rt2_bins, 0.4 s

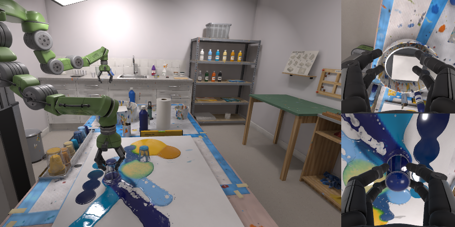R 560 -416 108, 0 0 -100, -100 2 0, 31, tips 19 -24 146, 18 23 146, -18 24 146, -18 -25 146. L 378 635 300, 0 0 -100, 97 25 0, 61, tips 18 39 147, 18 -38 147, -18 -38 147, -18 39 147. Base. Camera 685 -1115 559, 16 94 -31, 99 -16 3

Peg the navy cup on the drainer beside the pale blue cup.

0 119 173 143 128 128 128 223 128 128 128 128 128 128 128 128 128 128 128 128 128 128 128 128 128 128 131 128 128 128 128 128 128 128 128 128 128 128 128 128 128 128
